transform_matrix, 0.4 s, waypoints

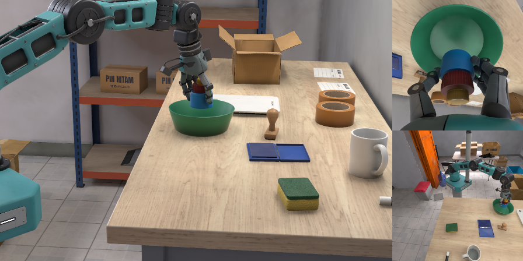R 56 721 93, 5 26 -96, -98 18 0, 55, tips 0 -36 121, 19 29 123, 0 34 123, -19 29 123. Camera 1245 -449 554, -68 66 -32, 69 72 1
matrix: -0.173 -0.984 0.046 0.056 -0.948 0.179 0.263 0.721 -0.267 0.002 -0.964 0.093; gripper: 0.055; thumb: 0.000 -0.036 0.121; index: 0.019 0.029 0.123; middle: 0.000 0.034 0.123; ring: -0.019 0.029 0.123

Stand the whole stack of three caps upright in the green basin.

matrix: -0.173 -0.984 0.045 0.057 -0.948 0.178 0.264 0.721 -0.268 0.003 -0.963 0.079; gripper: 0.040; thumb: 0.000 -0.020 0.119; index: 0.019 0.022 0.122; middle: 0.000 0.021 0.121; ring: -0.019 0.021 0.122
